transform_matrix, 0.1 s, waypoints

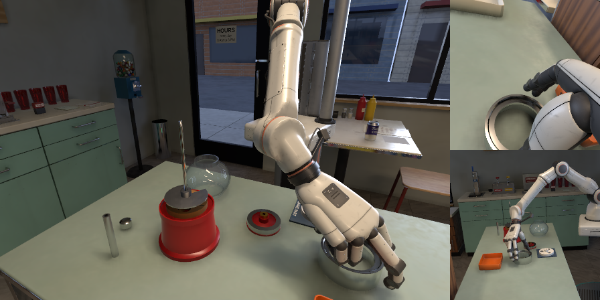R 537 445 54, -31 11 -95, 29 96 2, 136, tips 22 -16 175, 34 147 178, 9 149 178, -14 56 92, -30 56 84. Base. Camera 1019 505 450, -70 -61 -38, -65 76 -1
matrix: -0.906 0.292 -0.306 0.537 0.270 0.956 0.112 0.445 0.325 0.019 -0.946 0.054; gripper: 0.136; thumb: 0.022 -0.016 0.175; index: 0.034 0.147 0.178; middle: 0.009 0.149 0.178; ring: -0.014 0.056 0.092; little: -0.030 0.056 0.084
base: 0.000 0.000 0.000

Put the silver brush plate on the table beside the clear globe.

matrix: -0.906 0.292 -0.307 0.536 0.271 0.956 0.111 0.444 0.326 0.017 -0.945 0.093; thumb: 0.022 -0.015 0.176; index: 0.034 0.148 0.177; middle: 0.009 0.150 0.178; ring: -0.014 0.056 0.093
